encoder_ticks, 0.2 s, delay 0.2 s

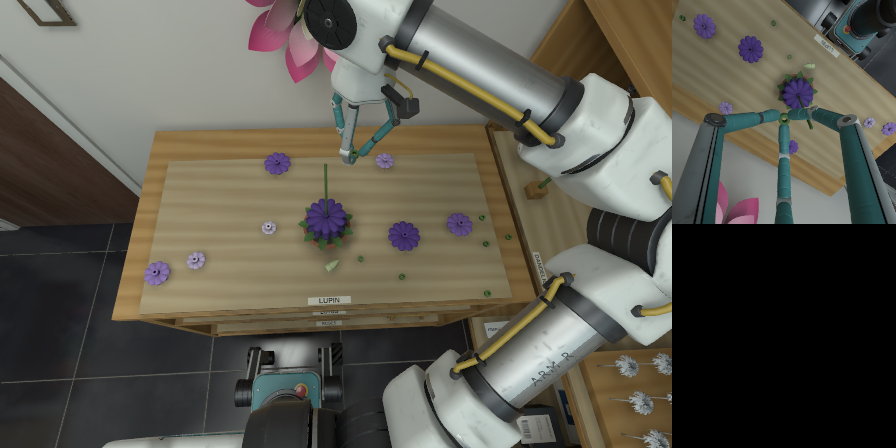R joints 144 46 -102 107 127 -102 -34, 513 -204 1133, 0 0 -100, -10 99 0, 12, tips 0 -12 199, 11 6 199, -11 6 199. Torso joints 243. Base. Camera 175 -148 1587, 40 -3 -91, -4 -100 2
3689,2572,893,3271,3489,887,1663,12,0,-12,199,11,6,199,-11,6,199,243,0,0,2048

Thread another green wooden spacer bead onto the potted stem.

3692,2503,918,3241,3524,897,1704,0,0,-9,199,7,3,197,-6,5,198,242,0,0,2048
